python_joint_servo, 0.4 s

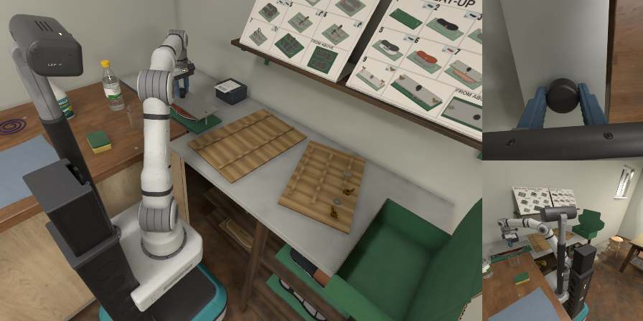R joints -44 22 72 -1 85 -46, 467 384 105, 1 -1 -100, -100 0 -1, 37. Torso joints 293. Base. Camera -182 -516 711, 57 46 -68, 68 -73 8
arm.servo_j([-0.762, 0.387, 1.258, -0.013, 1.492, -0.811])
arm.gripper.move(0.037)
torso.move(0.293)
base.move(0.000, 0.000, 0.000)

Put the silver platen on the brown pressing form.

arm.servo_j([-0.763, 0.390, 1.247, -0.013, 1.499, -0.812])
arm.gripper.move(0.020)
